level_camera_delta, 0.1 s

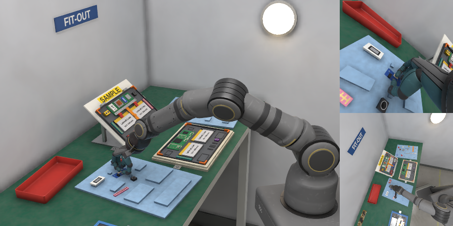R -177 751 1205, -4 100 -5, -75 1 66, 4, tips 15 27 90, 15 51 91, 5 37 62. Base. Camera 764, -1 41 91, 100 3 0

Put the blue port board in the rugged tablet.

R500505500500500499499t500500500i500500500m500501501 B500500500
